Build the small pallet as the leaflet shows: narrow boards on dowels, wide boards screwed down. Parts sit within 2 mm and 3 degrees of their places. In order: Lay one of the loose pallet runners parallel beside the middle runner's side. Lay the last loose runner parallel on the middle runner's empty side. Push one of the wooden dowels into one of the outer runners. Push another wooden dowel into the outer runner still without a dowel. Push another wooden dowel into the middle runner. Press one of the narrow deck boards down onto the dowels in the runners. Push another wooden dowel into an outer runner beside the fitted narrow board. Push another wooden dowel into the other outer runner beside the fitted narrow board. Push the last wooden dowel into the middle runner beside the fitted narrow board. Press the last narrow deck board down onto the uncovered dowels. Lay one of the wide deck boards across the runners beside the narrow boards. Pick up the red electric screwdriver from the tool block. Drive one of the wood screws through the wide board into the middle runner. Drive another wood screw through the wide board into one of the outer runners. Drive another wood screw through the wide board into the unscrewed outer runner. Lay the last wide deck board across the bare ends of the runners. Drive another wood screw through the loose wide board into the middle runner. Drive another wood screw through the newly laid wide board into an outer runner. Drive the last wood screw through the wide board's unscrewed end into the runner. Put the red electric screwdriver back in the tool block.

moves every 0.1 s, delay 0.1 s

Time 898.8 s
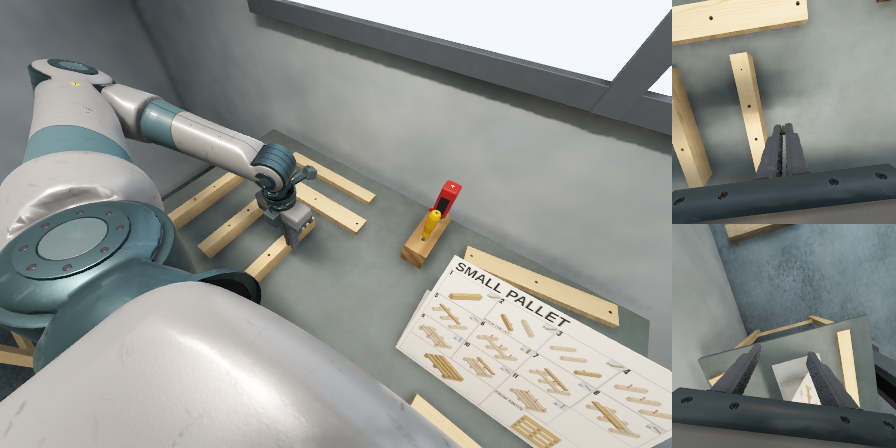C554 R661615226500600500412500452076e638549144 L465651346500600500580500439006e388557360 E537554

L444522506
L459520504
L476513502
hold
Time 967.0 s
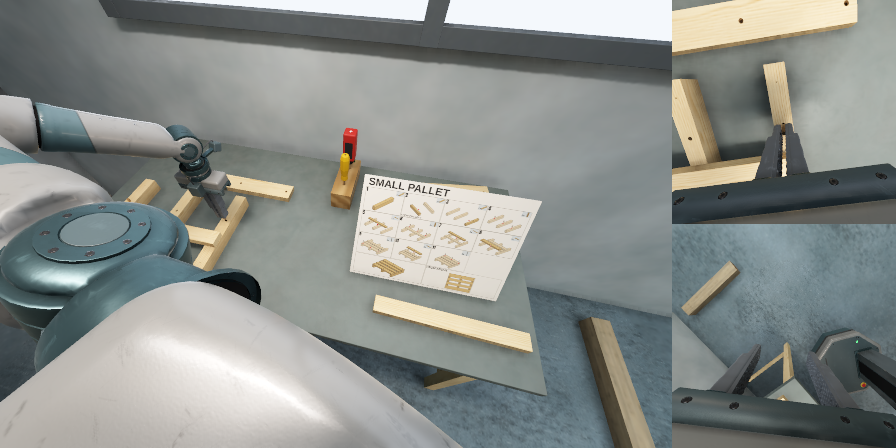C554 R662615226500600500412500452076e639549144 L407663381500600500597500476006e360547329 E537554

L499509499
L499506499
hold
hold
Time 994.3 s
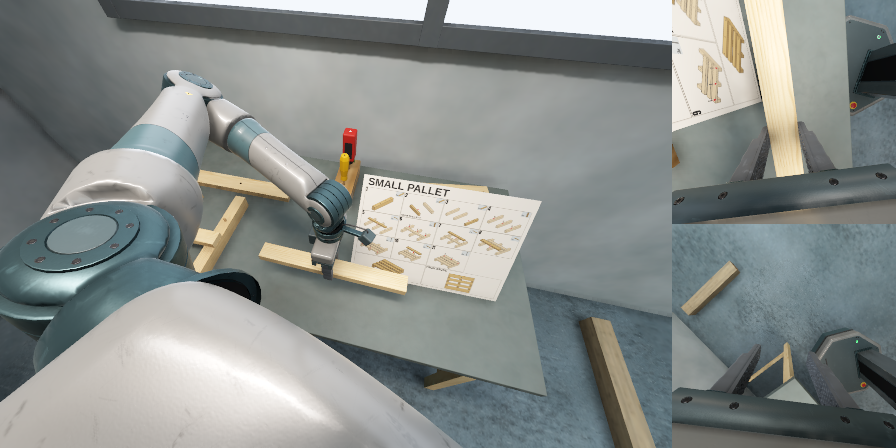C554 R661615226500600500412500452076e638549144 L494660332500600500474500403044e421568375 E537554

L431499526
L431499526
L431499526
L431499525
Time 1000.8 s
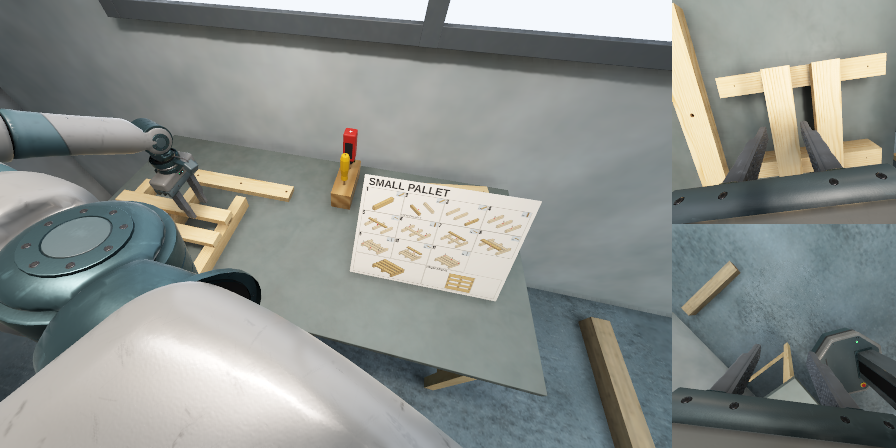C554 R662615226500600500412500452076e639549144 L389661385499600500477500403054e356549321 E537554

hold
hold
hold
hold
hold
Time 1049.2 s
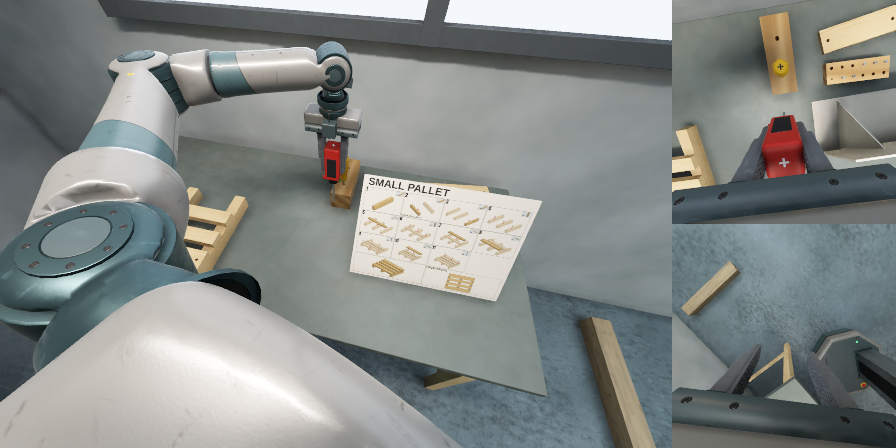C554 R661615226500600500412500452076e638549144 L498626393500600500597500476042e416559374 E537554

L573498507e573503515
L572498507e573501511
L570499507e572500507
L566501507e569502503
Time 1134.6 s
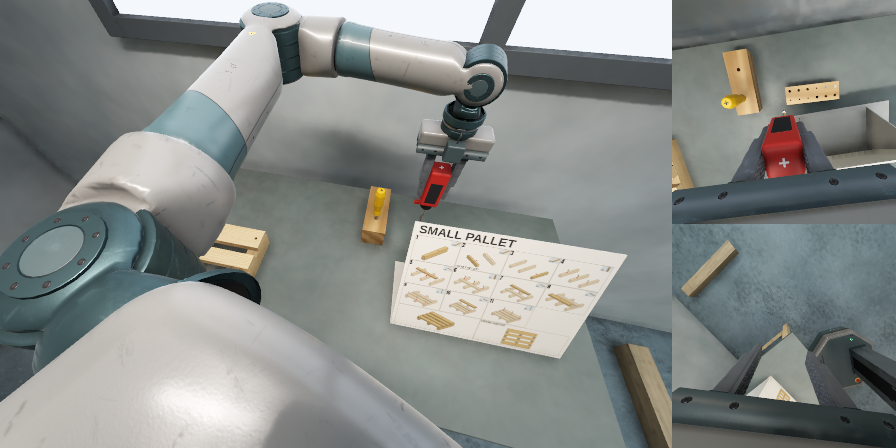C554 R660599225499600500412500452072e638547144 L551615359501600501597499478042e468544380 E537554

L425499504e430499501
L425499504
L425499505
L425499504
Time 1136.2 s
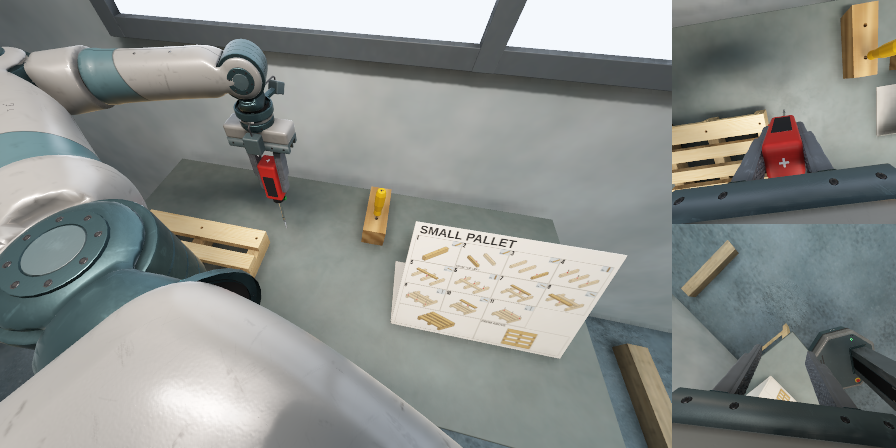C554 R660599225500600500412500452072e639547144 L457616365500600500597500477042e374549347 E537554

L427498504e457509438
L427498504
L427499504
L427499504
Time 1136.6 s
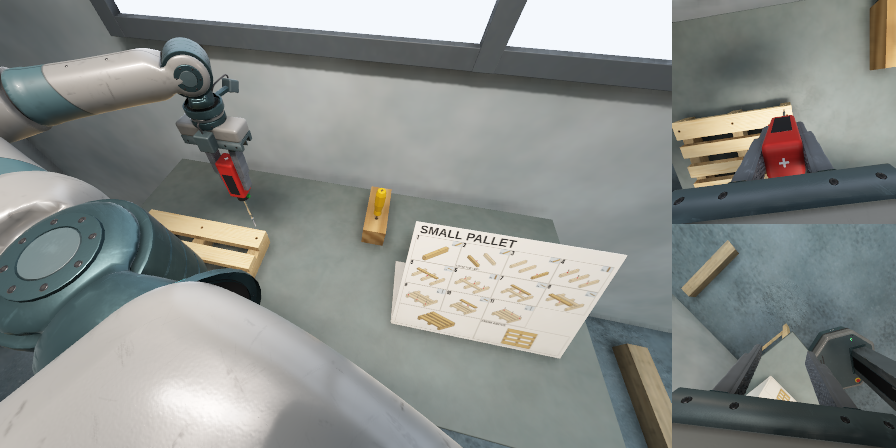C554 R661599225500600500412500452072e639547144 L434616367500600500597500478042e359552327 E537554

L427499504e477506445
L427498504e481506449
L431498503e486507456
L437499503
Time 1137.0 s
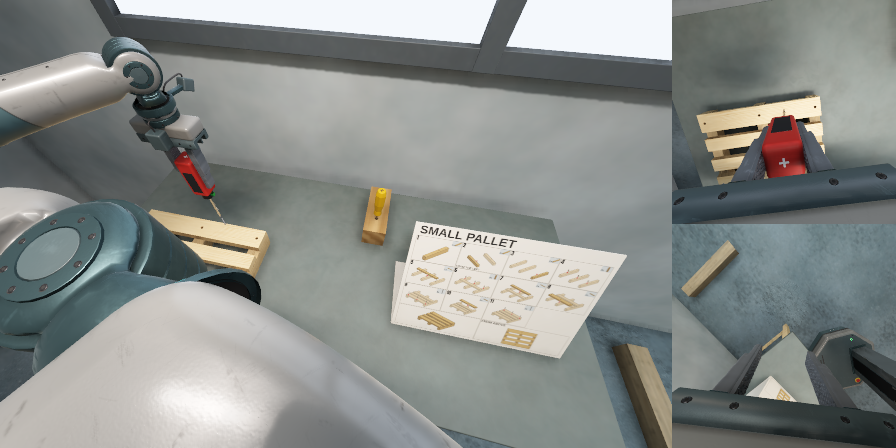C554 R661599225500600500412500452072e639547145 L411616369501600500597499478042e351554309 E537554

L452499502
L471499501
L487498500
hold
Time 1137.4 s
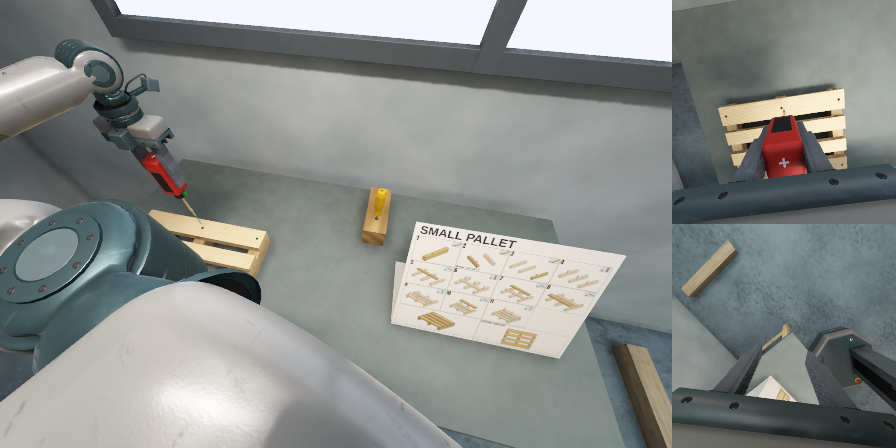C554 R661600225500600500412500452072e639547145 L394617370500600500597499478042e349555299 E537554

hold
hold
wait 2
L501498499
hold
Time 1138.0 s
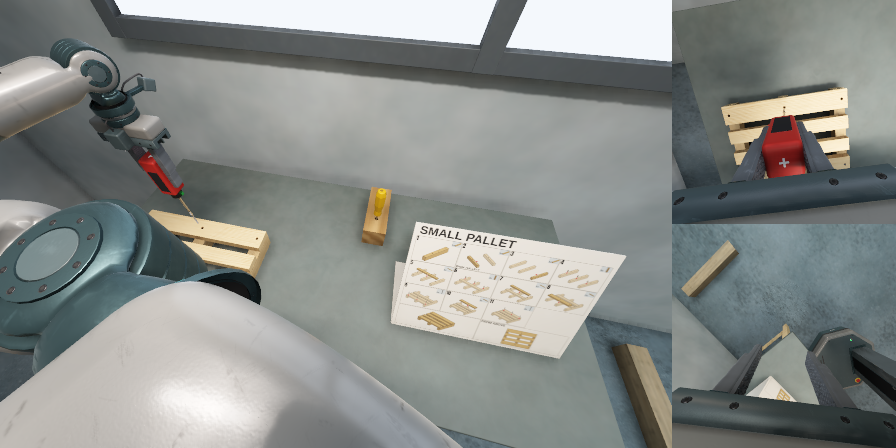C554 R661600225500600500412500452072e639547145 L393617370500600500597500478042e348555298 E537554

hold
hold
hold
L500507499
L500516500
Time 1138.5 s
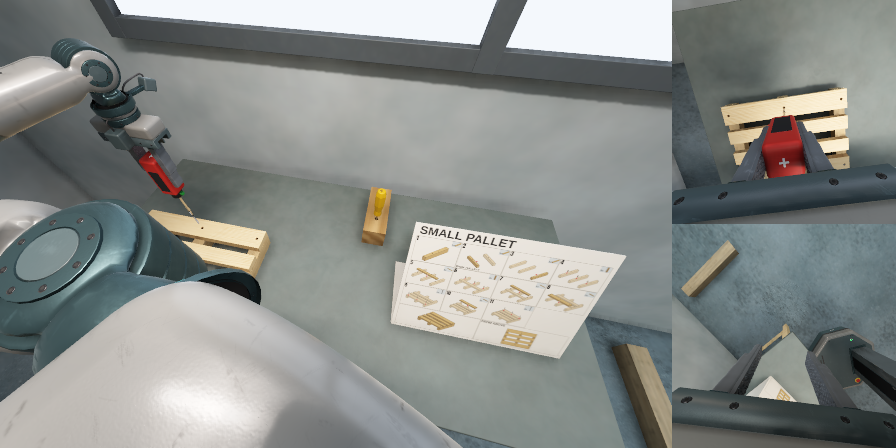C554 R661600225500600500412500452072e639547145 L393617370500600500597500478042e348555298 E537554

L500521500
L500521499e500503500
L500518499e500506499
L500516498e500506499
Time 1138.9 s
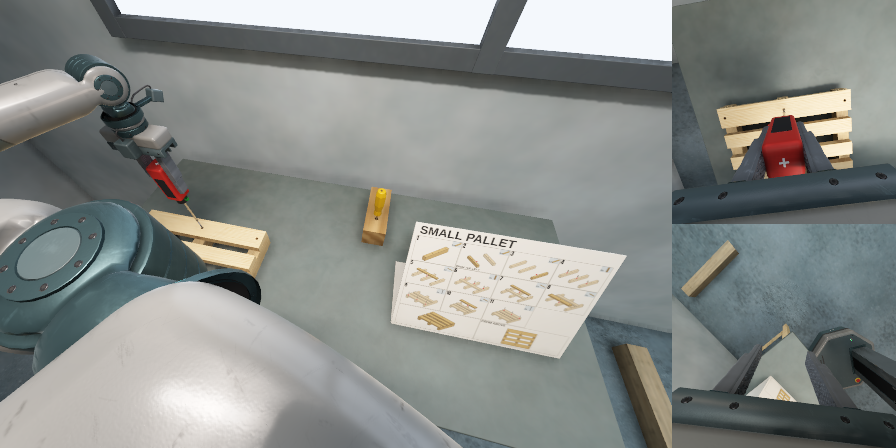C554 R661599225500600500412500452072e639547145 L393623370500600500597500478042e348554299 E537554

L500513498e500501500
L499512499
L500510499
L500508499
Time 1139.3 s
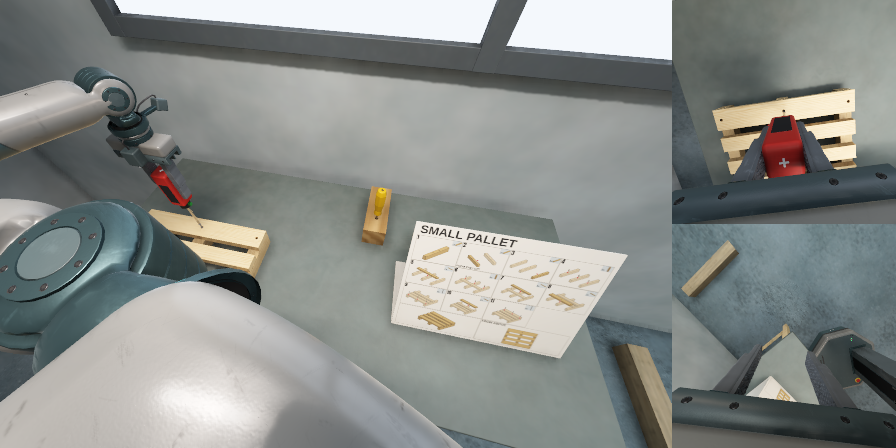C554 R661599225500600500412500452072e639547145 L393627370500600500597500478042e348555299 E537554

L500508499
hold
hold
L498507499
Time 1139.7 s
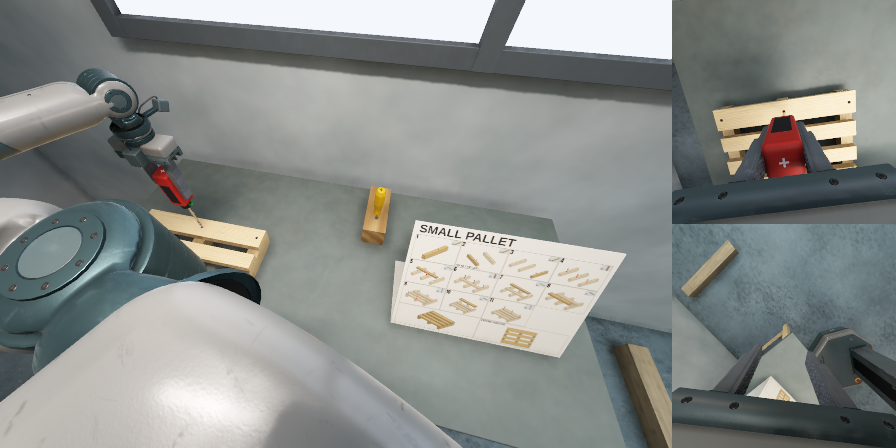C554 R661599226500600500412500452072e639547146 L393628371499600501598501478042e348555300 E537554

hold
hold
L499507499
L499508499
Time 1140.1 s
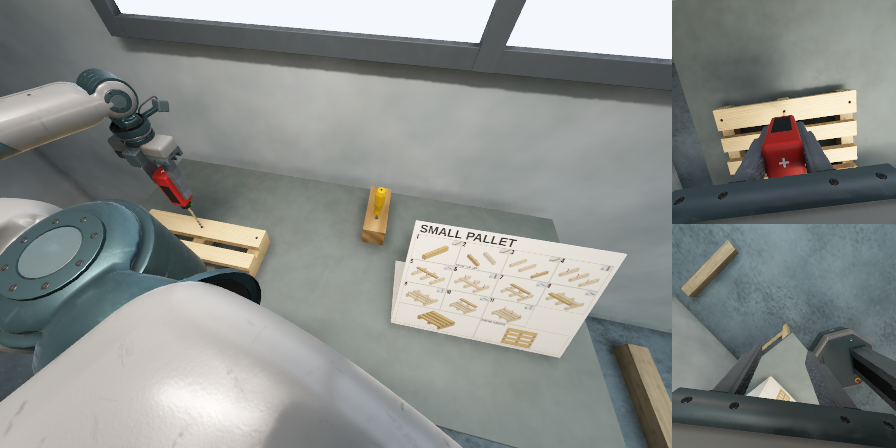C554 R661599225500600500412500452072e639547145 L393628371499600500598501478042e348554300 E537554

L499510499
hold
L499510499
hold
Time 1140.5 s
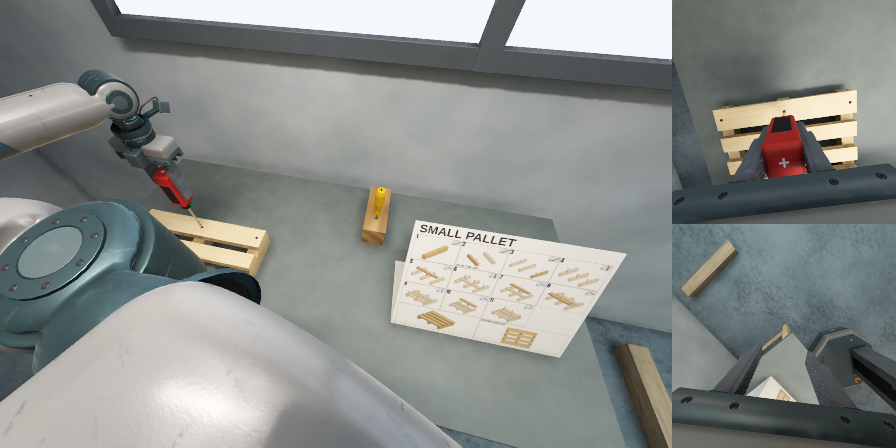C554 R661599226500600500412500452072e639547146 L393628371499600501598501478042e348554300 E537554

L499510500
hold
L499510499
L499510499
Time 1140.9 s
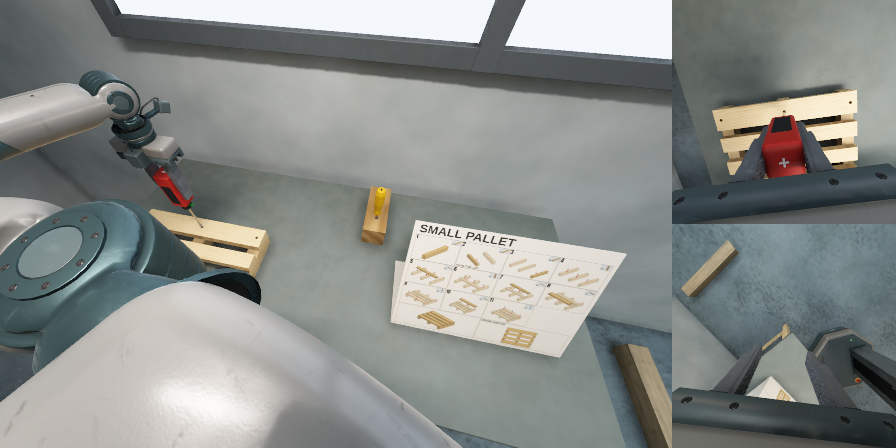C554 R661599226500600500412500452072e639547146 L393629371499600500598501478042e348554300 E537554

L499510499
L499510499
hold
L499510499
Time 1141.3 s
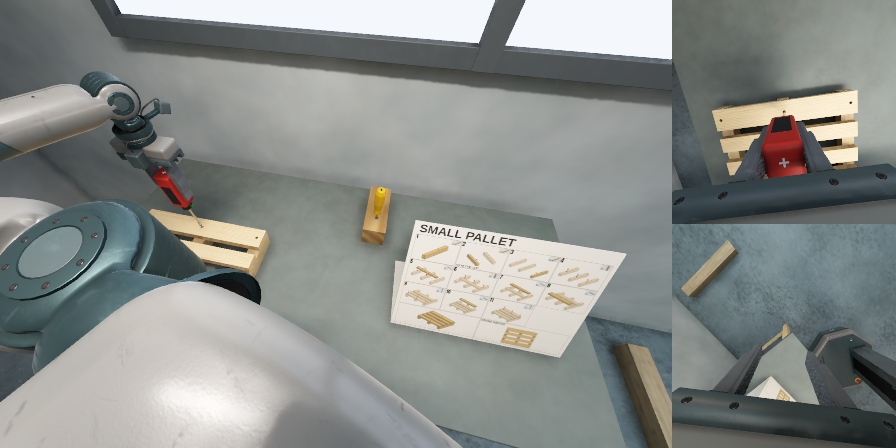C554 R661599226500600500412500452072e639547146 L393629371499600500598501479042e348554300 E537554

L499510499
L499510499
L499510499
L499510499
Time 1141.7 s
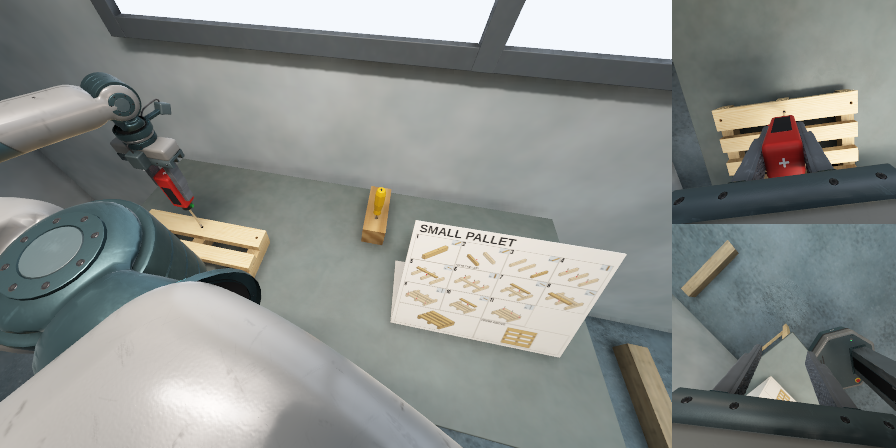C554 R661599226500600500412500452072e639547146 L393630371499600501598501479042e348554300 E537554

L499510500
L499510500
L499510499
L499510499
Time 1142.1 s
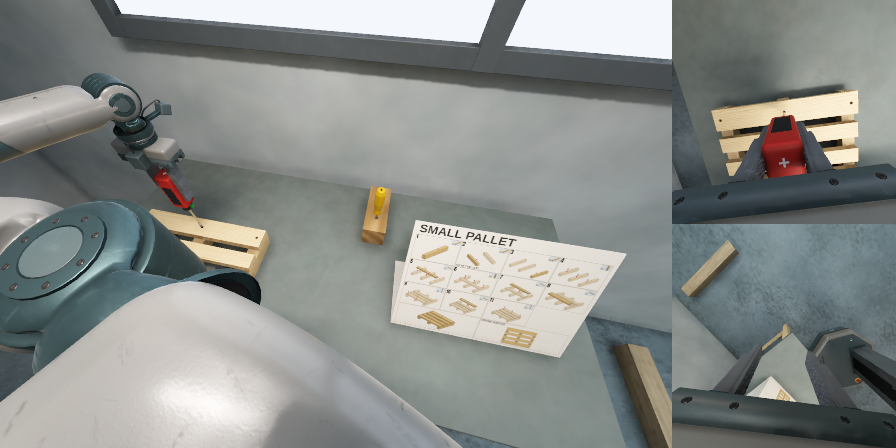C554 R661599226500600500412500452072e639547146 L393630371499600500598501479042e348554301 E537554

L499510499
L499510499
L499510499
L499511499
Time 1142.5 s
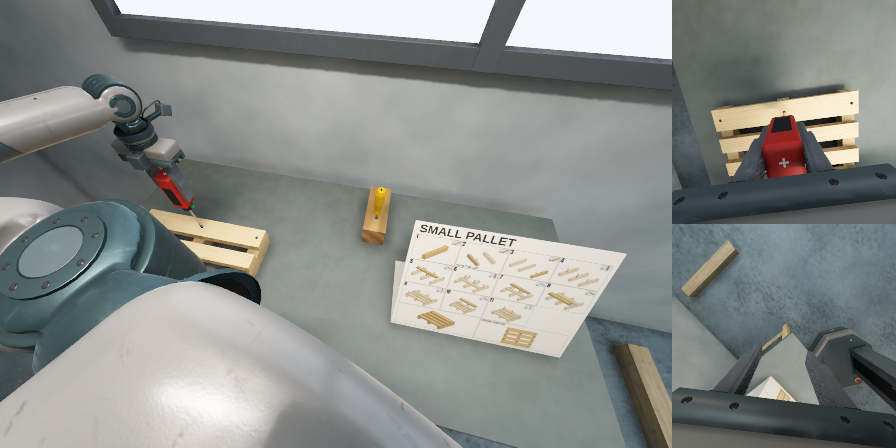C554 R661599226500600500412500452072e639547146 L393630371499600500598501479042e348554300 E537554

hold
hold
L499511500
hold
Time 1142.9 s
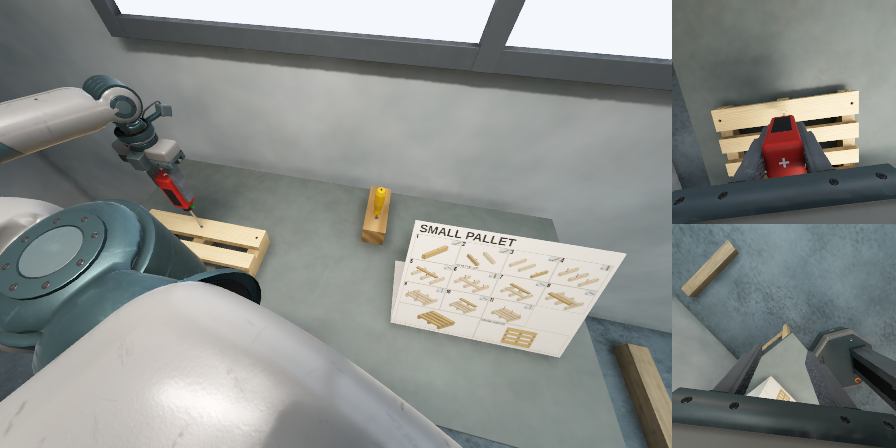C554 R661599226500600500412500452072e639547146 L393631371499600501598502479042e348554300 E537554

L499511500
L499511499
L499511499
L499511499
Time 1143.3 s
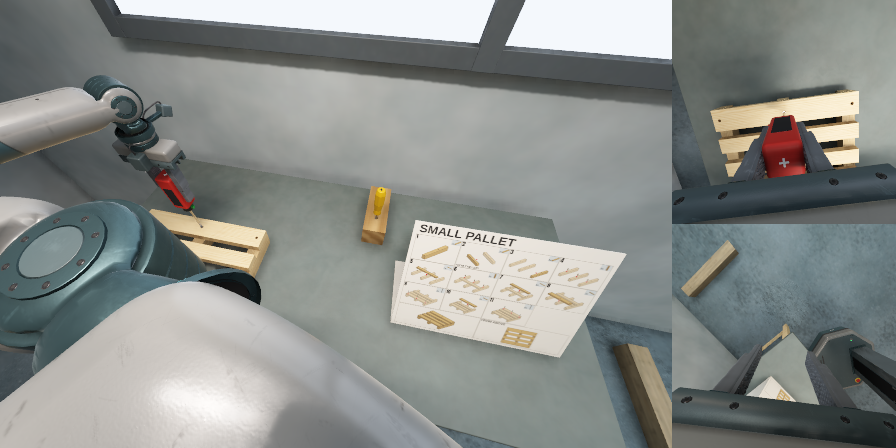C554 R661599226500600500412500452072e639547146 L393631371499600500598501479042e348554301 E537554

hold
L499511499e500505498
L499511499
L499511499
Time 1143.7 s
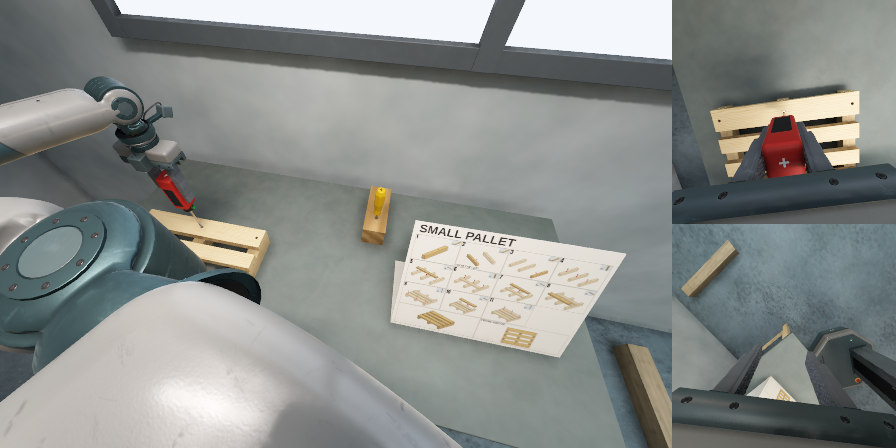C554 R661599226500600500412500452072e639547146 L393632371499600501598502479042e348555301 E537554

L499512500
hold
hold
hold
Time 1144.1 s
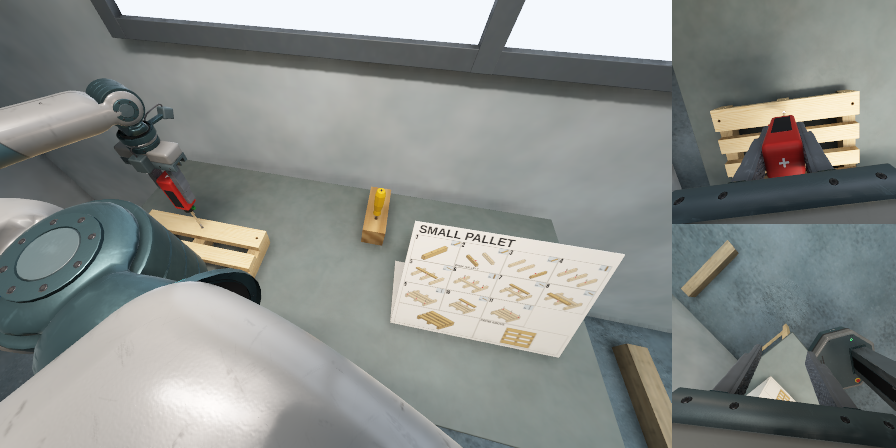C554 R661600226500600500412500452072e638547146 L393632371499600500598502479042e348556301 E537554

hold
L499511499
hold
L500505499
L504491498
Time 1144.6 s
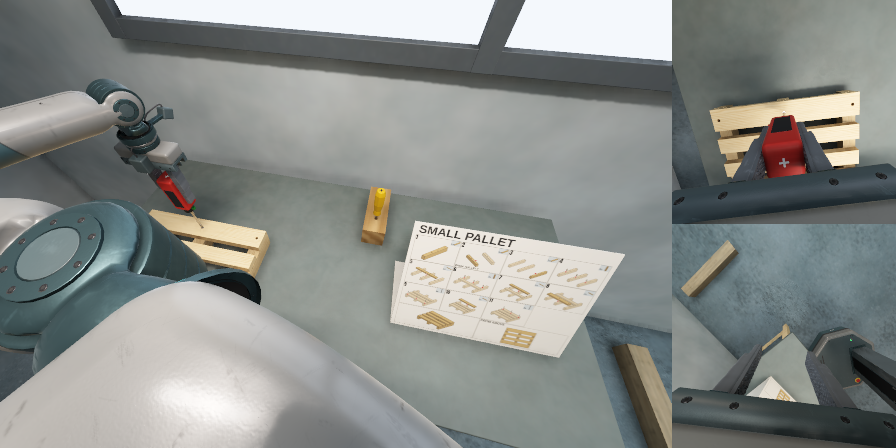C554 R661600226500600500412500452072e638547146 L393632371499600500598501480042e348556301 E537554

L514481496
L535479493e502499511
L554483489e507501524
L565491487e511499536
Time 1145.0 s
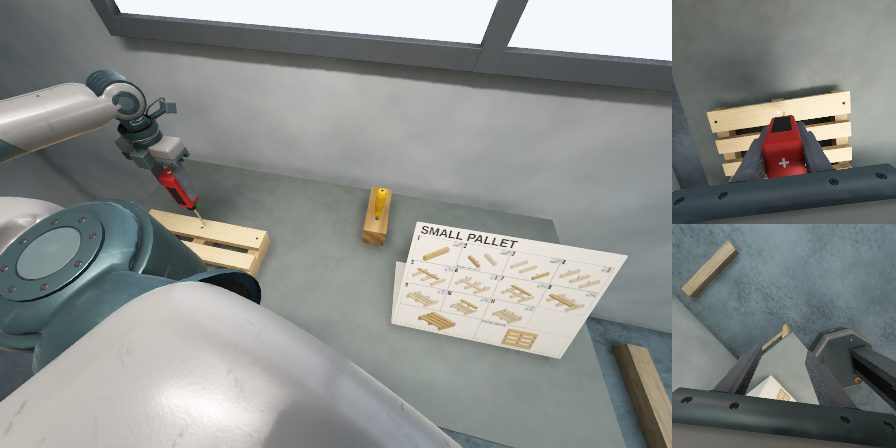C554 R661599225500600500412500452072e639547144 L400628369500600500598500478042e349555300 E537554

L569495487e514498543
L571498487
L571499487
L570499487
